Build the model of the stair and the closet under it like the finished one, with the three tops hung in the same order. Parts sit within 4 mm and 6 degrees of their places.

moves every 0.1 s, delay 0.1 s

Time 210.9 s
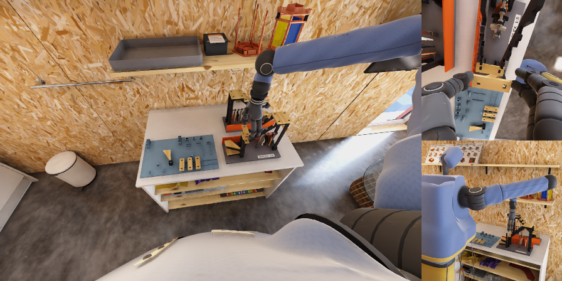C552 R553653393499600499525499403082t500451677i515558678m485553679e641525348 E491552

R511511502
R506509501
R503505500
hold
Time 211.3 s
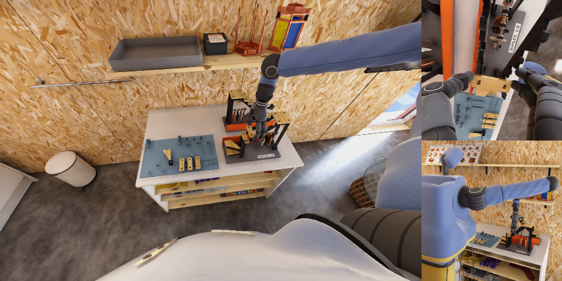C552 R559658395499600498525499403082t500451677i515558678m485553679e644527346 E491552

R499499498
hold
R499499499
hold
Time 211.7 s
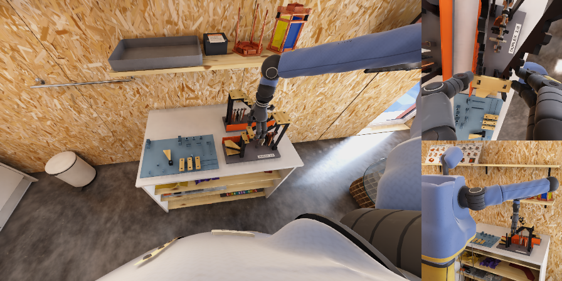C552 R560659395500600499525499403082t500451677i515558678m485553679e644528346 E491552

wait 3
R500499499
R501501499
R502502499
R502503499
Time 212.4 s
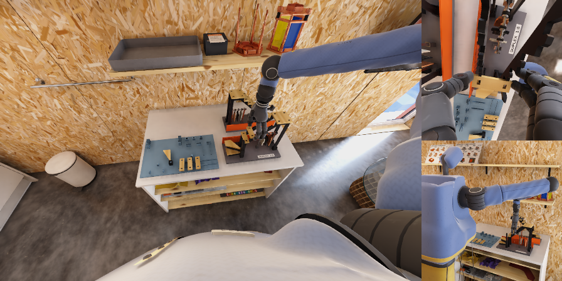C552 R560660395500600499525499403082t500451677i515558678m485553679e644528346 E491552

R501504499
R499505498
R499504498
R499503499
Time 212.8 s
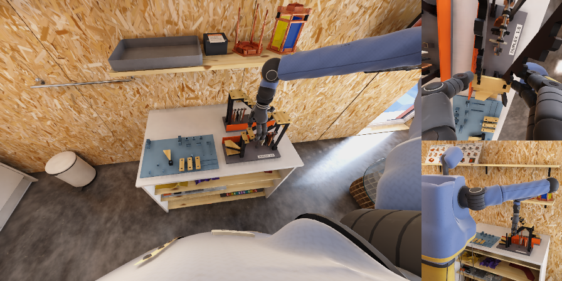C552 R561662395500600499525499403082t500451677i515558678m485553679e644530346 E491552

hold
hold
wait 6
Rt500481499m500510500
Rt500478498m500515499
